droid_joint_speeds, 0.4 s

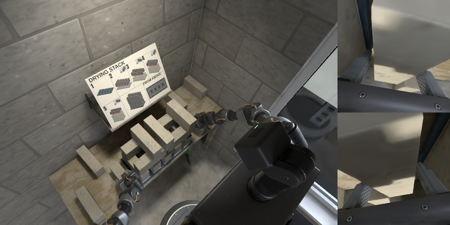R joints 33 41 -82 54 -1 -6 76, 566 -426 765, 62 11 -78, -17 99 0, 74. L joints 35 21 -90 65 6 -44 87, 558 178 766, 63 0 -77, -1 100 -1, 74. Torso joints 936. Base. Camera 124 297 2068, 38 -41 -83, -67 -74 5

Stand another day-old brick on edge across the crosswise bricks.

[0.00, 0.00, 0.00, 0.00, 0.00, 0.00, 0.00, 0.82, 0.00, 0.00, 0.00, 0.01, 0.00, -0.02, -0.01, 0.81, 0.000, 0.000, 0.000, 0.000]
